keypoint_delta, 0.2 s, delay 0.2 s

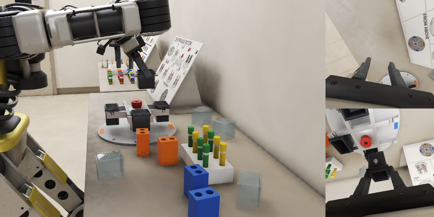R -54 179 1032, 49 87 11, -22 0 98, 45. L -151 196 1289, 0 100 0, 91 0 -40, 46. Base. Camera 367, 0 28 96, 100 0 0

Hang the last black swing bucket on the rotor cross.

R457538548498499508504499489 L500500500500501500500501500 B500500500
